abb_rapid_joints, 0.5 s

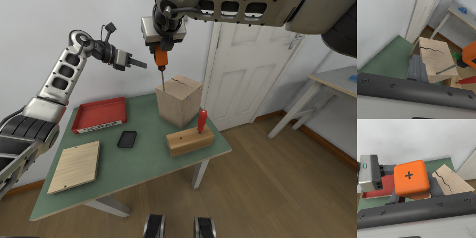R joints 112 7 -96 78 -108 58 57, 584 95 350, 70 33 -63, 43 -90 1, 42. L joints 59 32 -26 74 -98 70 -25, 638 181 269, 53 -69 -49, -73 -66 16, 0. Torso joints 361. Base. Head 3 46. Camera 119 4 476, 70 3 -71, 5 -100 0
T_ROB_R: MoveAbsJ [112.4,6.8,-96.2,78.3,-108.1,58.1,56.6], vmax, fine, tool0;
T_ROB_R: g_MoveTo 41.8;
T_ROB_L: MoveAbsJ [59.1,32.2,-26.1,73.9,-98.4,70.4,-24.8], vmax, fine, tool0;
T_ROB_L: g_MoveTo 0.0;
Set_torso [360.9];
Set_base [0.0,0.0,0.0];
Set_head [2.8,45.7];

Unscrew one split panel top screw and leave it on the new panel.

T_ROB_R: MoveAbsJ [111.5,6.2,-96.3,76.9,-106.2,58.6,54.5], vmax, fine, tool0;
T_ROB_R: g_MoveTo 31.8;
T_ROB_L: MoveAbsJ [59.2,32.0,-26.1,73.4,-98.4,70.4,-25.0], vmax, fine, tool0;
Set_base [-0.1,0.0,0.0];
